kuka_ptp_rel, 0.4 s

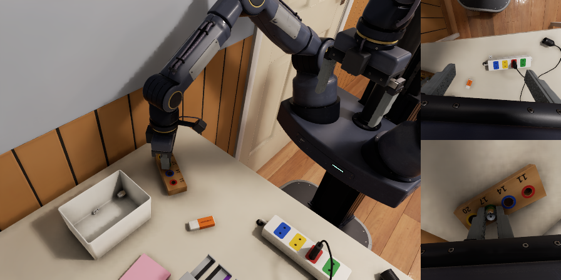R joints 0 52 3 69 -26 62 55, 596 -205 856, 0 0 -100, 65 76 0, 16. L joints -49 13 -15 86 -13 93 35, 368 85 1150, 0 0 -100, 0 100 0, 110. Torso joints 478. Camera 875 304 1486, -47 -56 -69, -80 59 7

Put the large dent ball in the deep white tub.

R: PTP_REL {A1 -2.30, A2 -1.89, A3 -0.03, A4 -6.33, A5 2.16, A6 3.94, A7 11.23}
R: GRIP(0.0)
L: PTP_REL {A1 0.02, A2 0.07, A3 0.00, A4 -0.27, A5 0.02, A6 0.21, A7 -0.06}
SET_torso({t1 -1.2})
